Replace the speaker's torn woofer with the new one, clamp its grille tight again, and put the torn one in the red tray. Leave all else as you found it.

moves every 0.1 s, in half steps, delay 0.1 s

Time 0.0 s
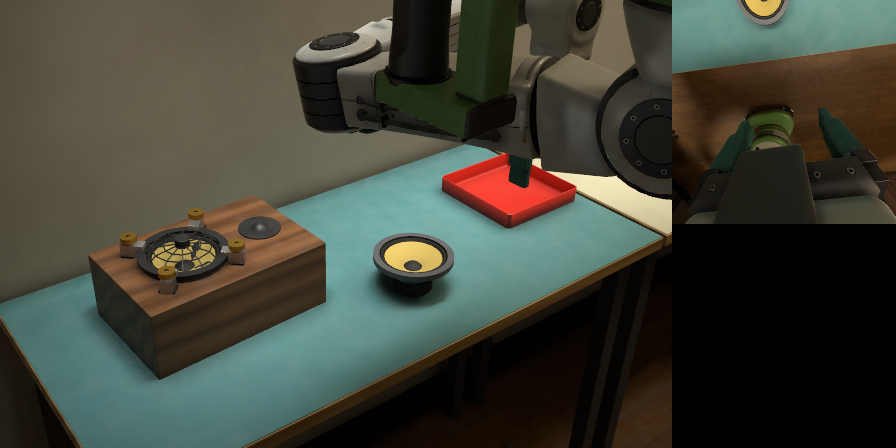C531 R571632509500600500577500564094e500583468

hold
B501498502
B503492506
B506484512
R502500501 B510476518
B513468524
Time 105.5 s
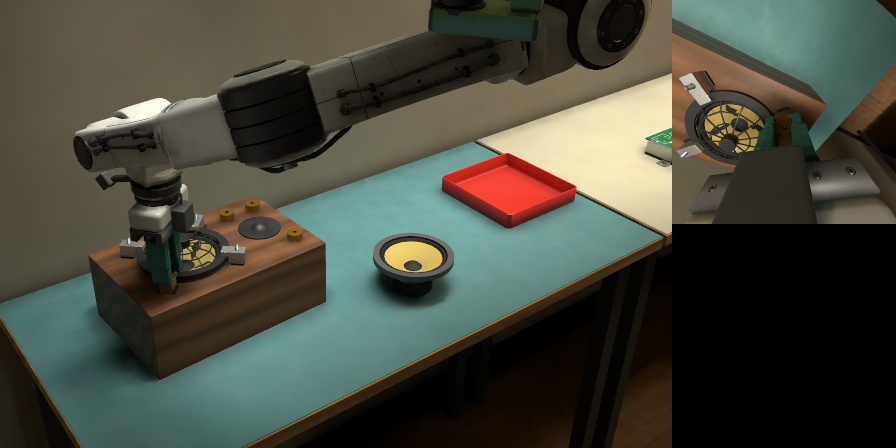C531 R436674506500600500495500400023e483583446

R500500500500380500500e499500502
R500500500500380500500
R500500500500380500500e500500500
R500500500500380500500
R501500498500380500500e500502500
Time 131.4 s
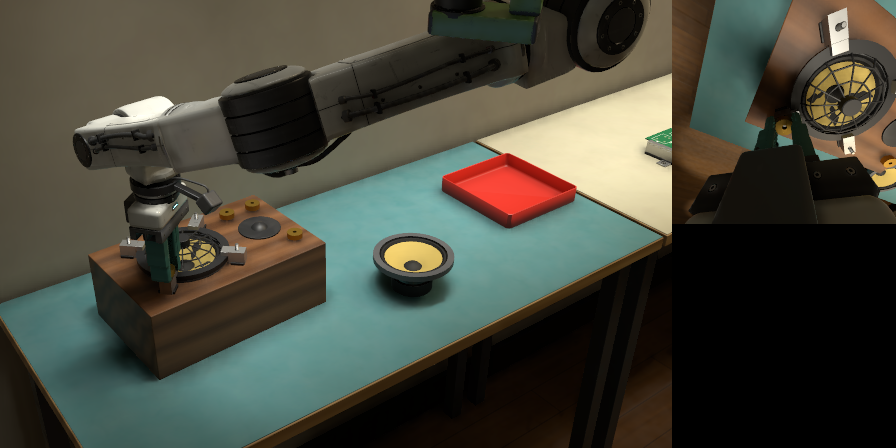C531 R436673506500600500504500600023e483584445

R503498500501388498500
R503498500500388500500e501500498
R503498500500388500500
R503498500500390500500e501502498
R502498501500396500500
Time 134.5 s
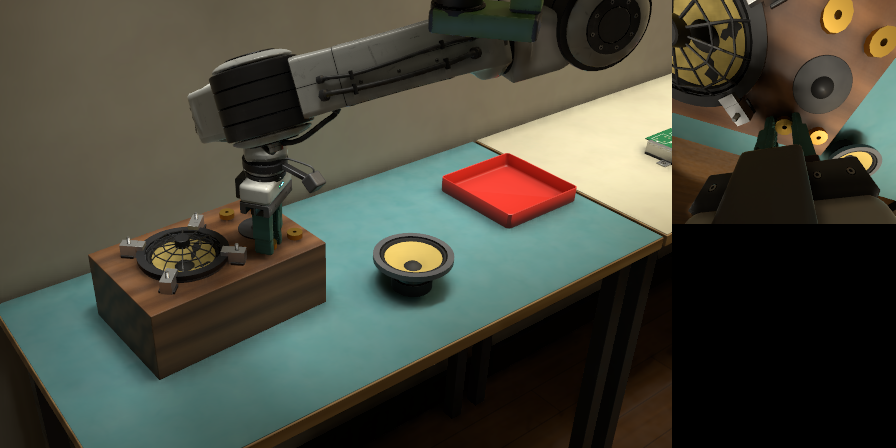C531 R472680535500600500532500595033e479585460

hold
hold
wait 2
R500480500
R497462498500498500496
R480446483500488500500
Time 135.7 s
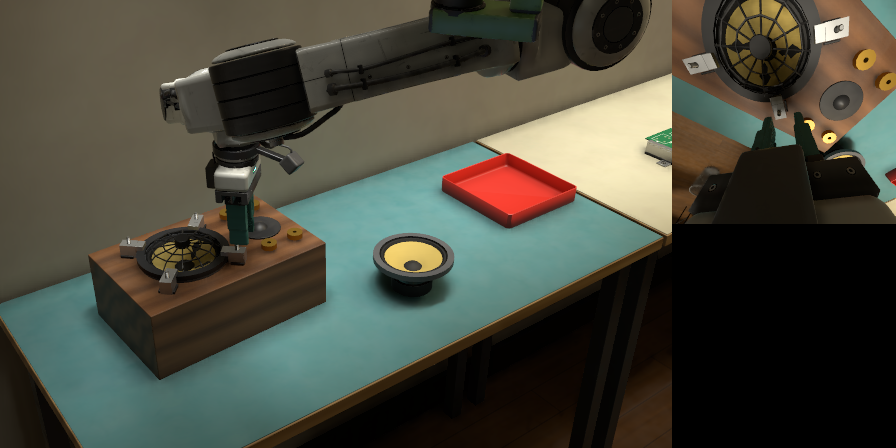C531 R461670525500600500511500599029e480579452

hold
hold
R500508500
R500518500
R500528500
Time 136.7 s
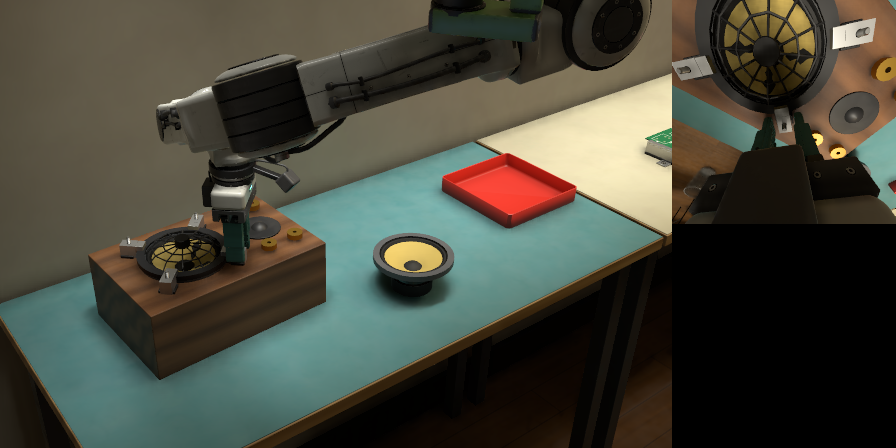C531 R460677525500600500511500599024e480584453

hold
hold
hold
hold
R500482500
R500468500500508500500
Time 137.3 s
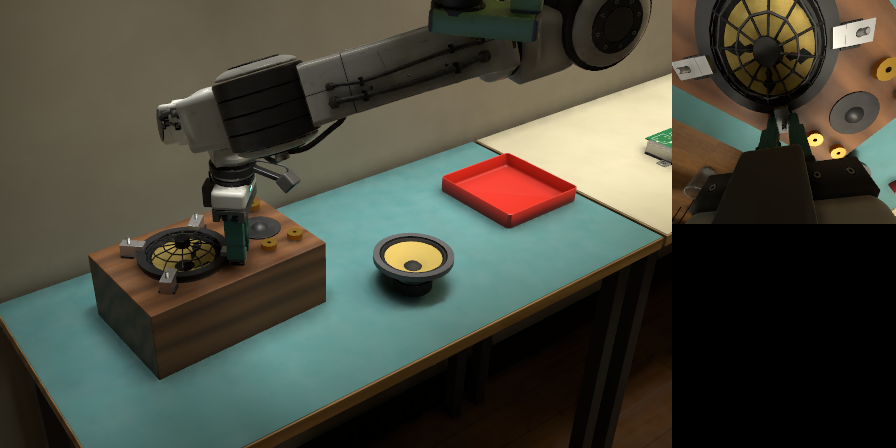C531 R461676525500600500511500599017e480583452

R500474500500544500500e496474499
R500490500500582500500e496480502
R500498500500602500500e498490503
R501500498500606500500
R501500498500606500500e498492503
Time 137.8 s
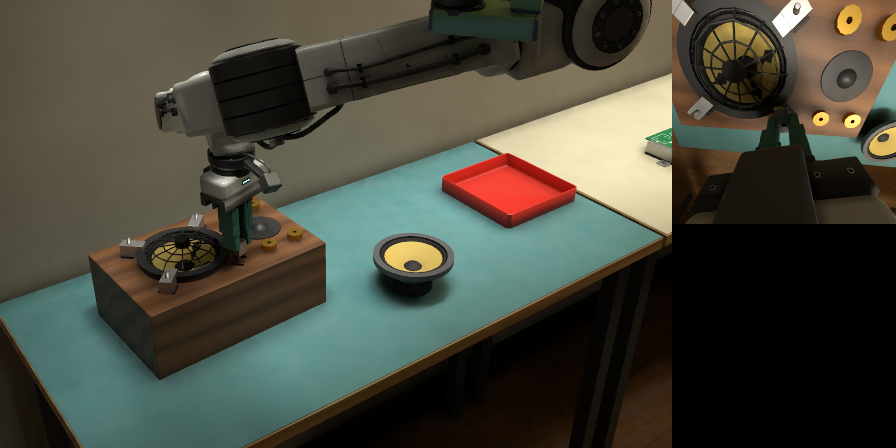C531 R460672525500600500572500569017e480579452

R498500499500606500500
R498498499500606500500e498490503
R500500500500600500500
R500510500500564500500
R500520500500524500512
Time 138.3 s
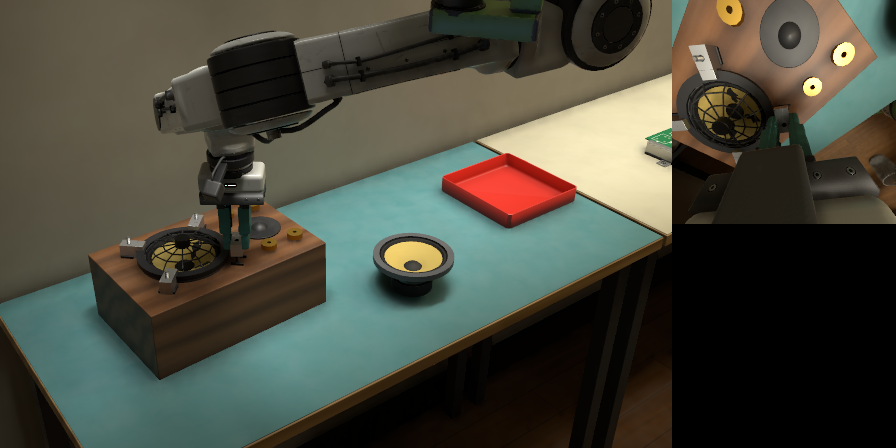C531 R460673525500600500600500491017e479578453

R500516500
R500506500
R500502500
hold
hold
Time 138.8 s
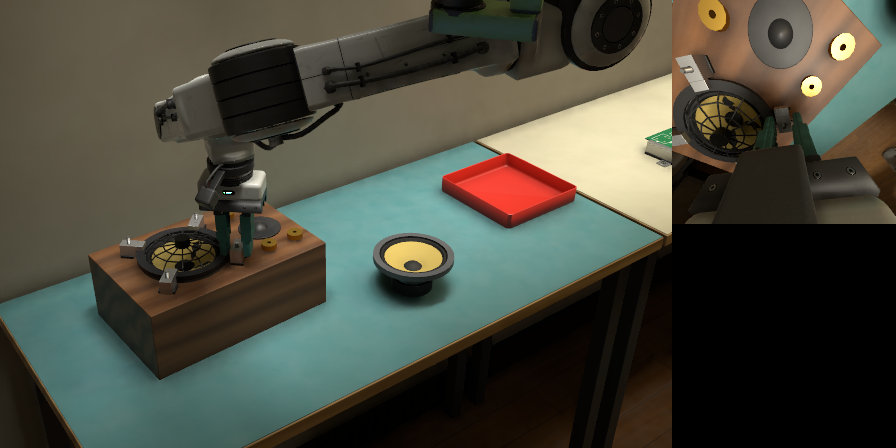C531 R460676525500600500599500489029e479580454

hold
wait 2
R500480500
R499462502e497470498
R489456515
R475462534
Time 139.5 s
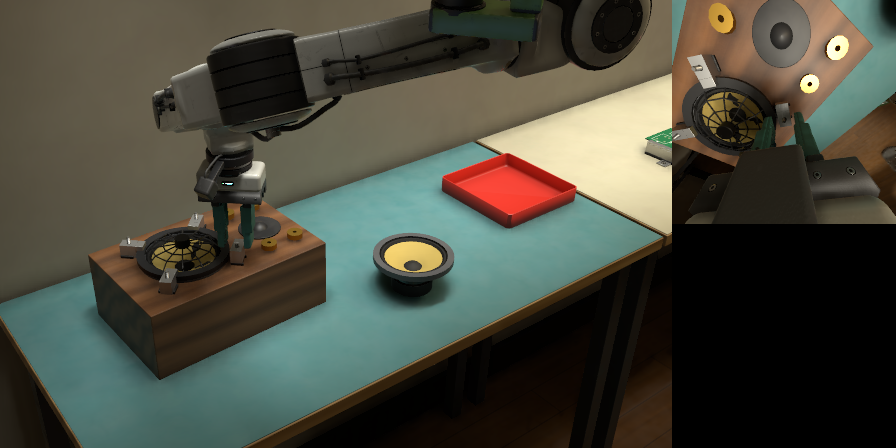C531 R459670526500600500599500490029e479575454

R456476560
R442488576
R437500583e486514594
R442506576e492516589
R455514559
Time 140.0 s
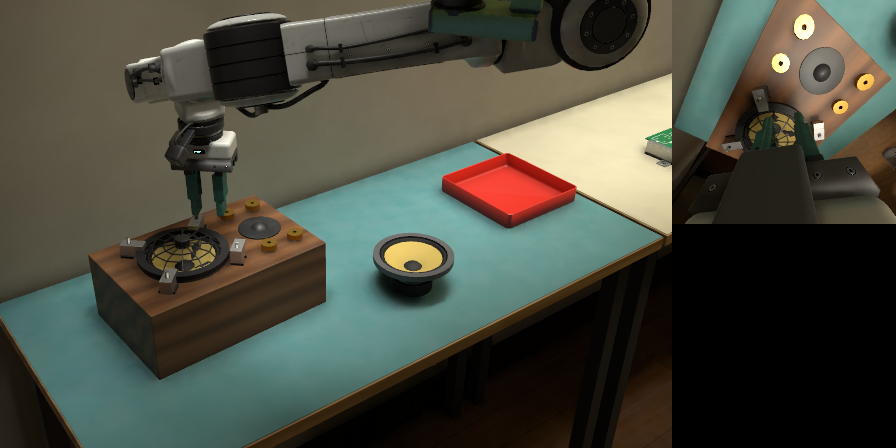C531 R445667545501600500599499489029e475578474

R473524537
R485518517
hold
hold
hold
R502508501499502502500
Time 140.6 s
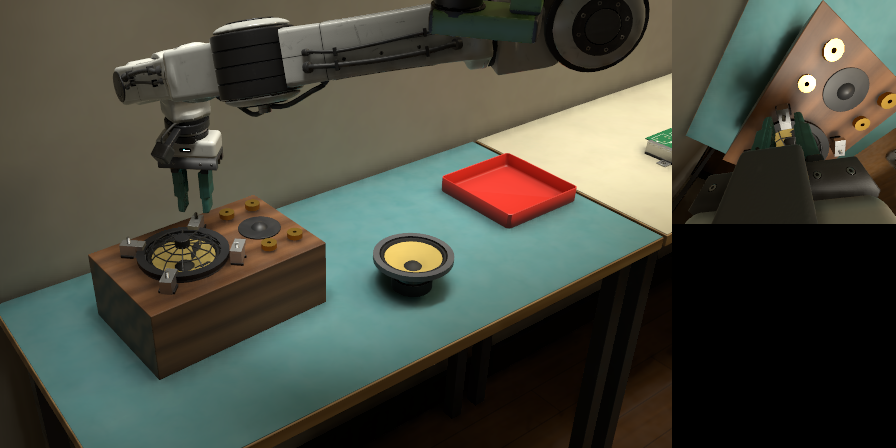C531 R441670550500600500599500489029e476582481

R500516503
R500526503500502500500
R500530500500500500480
R501524498
R500510500
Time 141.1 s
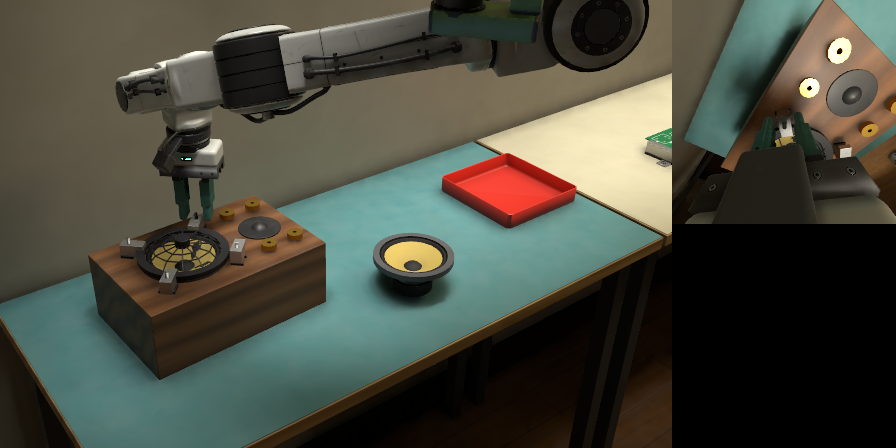C531 R441676550500600500599500489029e476586483

hold
hold
hold
hold
hold
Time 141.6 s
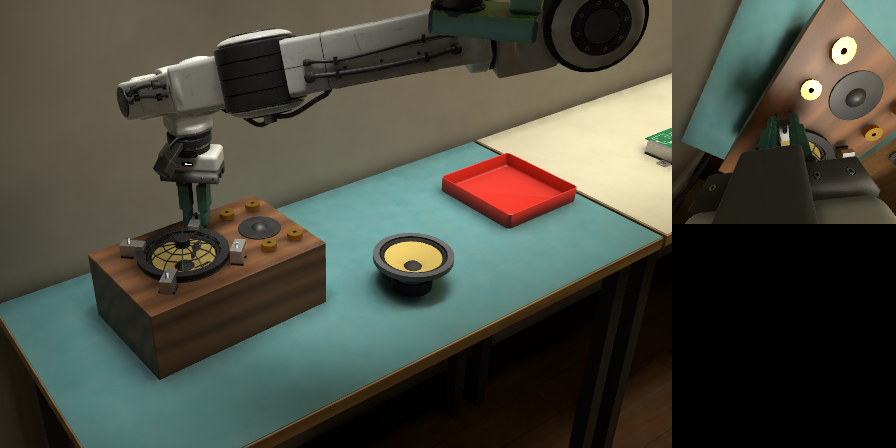C531 R441677550500600500599500489017e476586483

hold
R501482498
R501468498500494500500
R500474500500456500500e498478493
R500490500500416500500e500488497
R498498499500398500500e500496500
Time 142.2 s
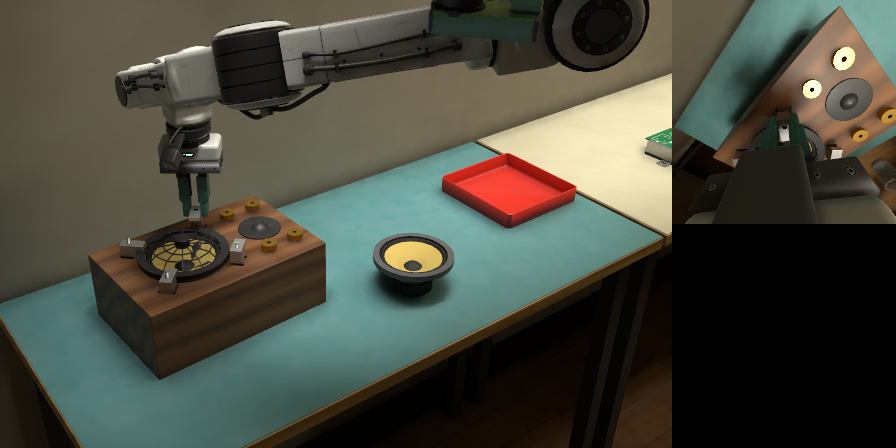C531 R441672550500600500598500520017e476583482

R498500499501394498500
R498500499500394500500e500498500
R500500497500392500500
R501498498500392500500e499496502
R501500498500400500500
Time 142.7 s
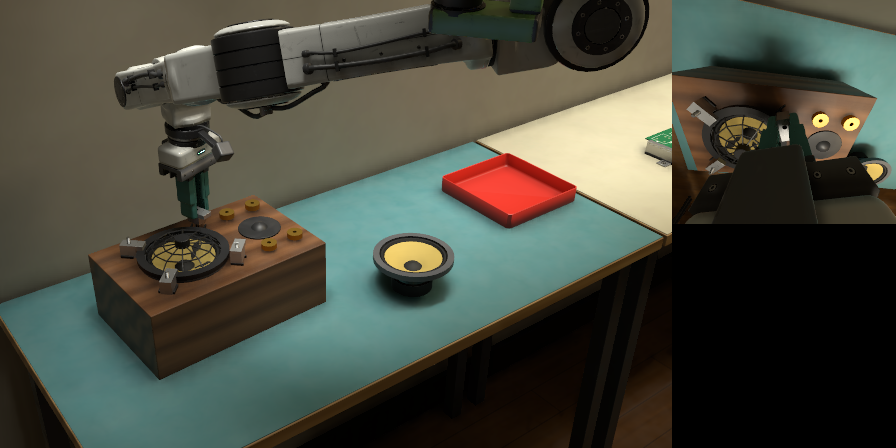C531 R440672550500600500538500592017e476583481

R501510498498438499500
R501520498501476498512
R503516500
R503508500500500500500
hold
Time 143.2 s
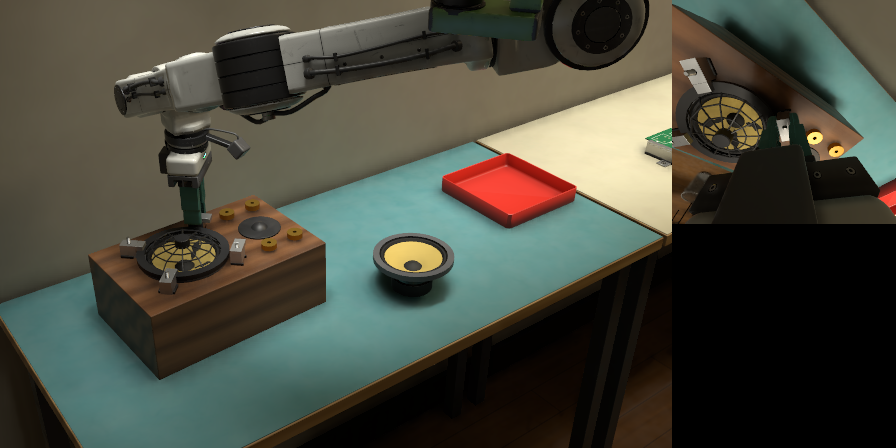C531 R440675549500600500510500599017e476585482

hold
hold
hold
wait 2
R500480500
R497462498
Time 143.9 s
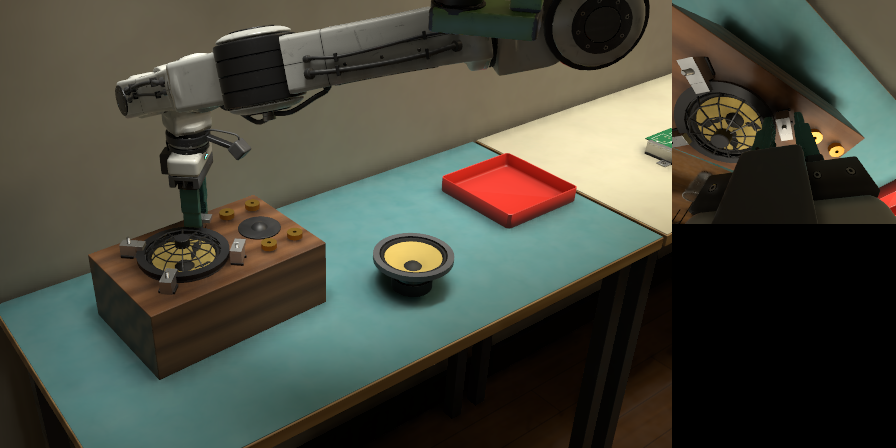C531 R441675549500600500511500599029e476584482

R484456488e495470486
R469464475e496476485
R446476455e497490483
R426488441e501504486
R420498437e501512496
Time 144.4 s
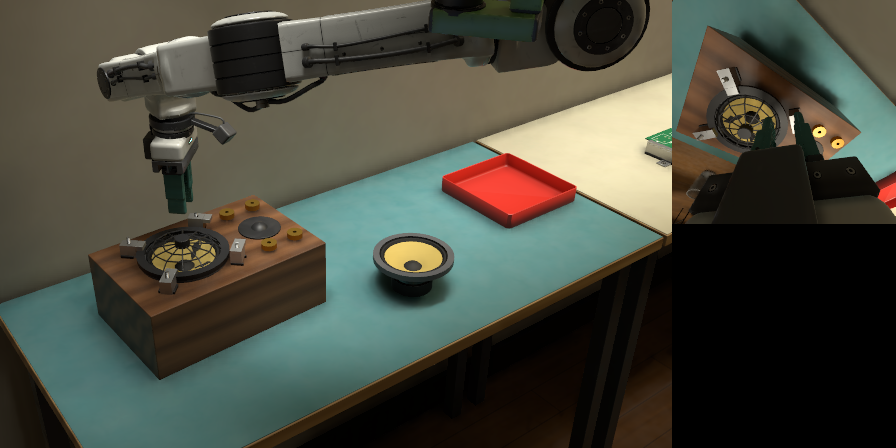C531 R432667542500600500511500599029e475580478

R426506441e502516504
R446518455
R464524471
R483516485
R494506495
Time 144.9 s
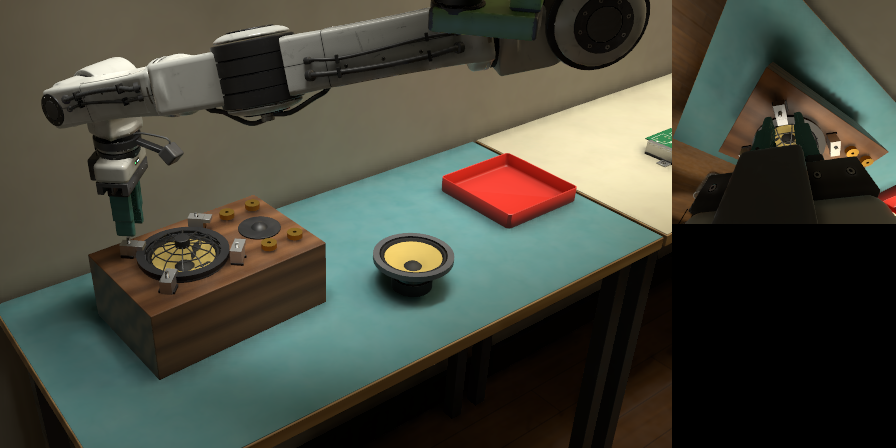C531 R417670531500600500511500599029e476585480

hold
hold
R500506500
R500516500
R500526500
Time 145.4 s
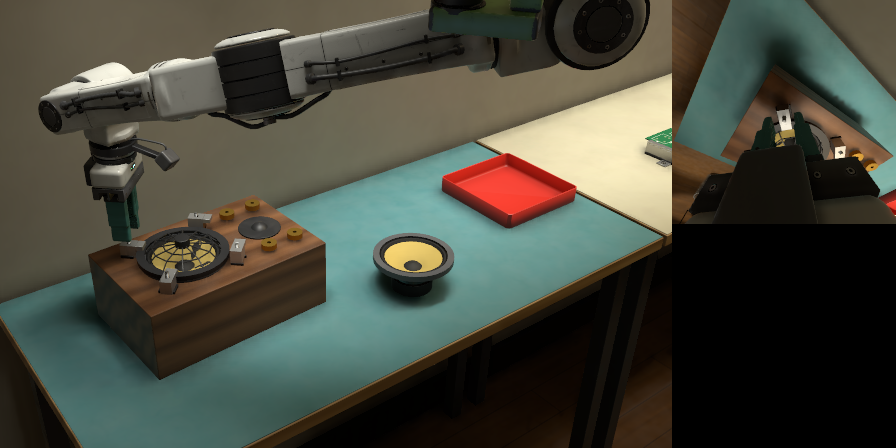C531 R416671530500600500511500599029e477586480

R502532501500500500480
R502522501
R502508501
hold
R500500500
